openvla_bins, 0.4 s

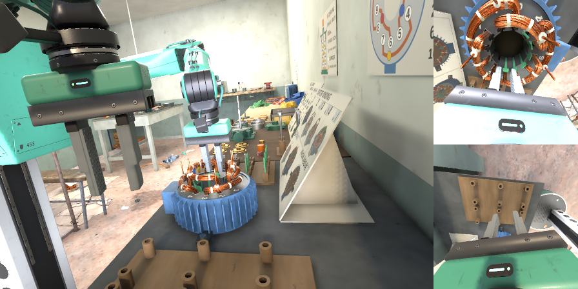R -113 40 280, 14 96 23, -99 14 -1, 32. L -6 57 653, 16 92 36, -96 7 26, 21. Base. Camera 1122, -13 -96 -23

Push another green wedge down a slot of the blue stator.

128 128 128 128 128 128 75 121 80 112 121 107 123 48 128 128 128
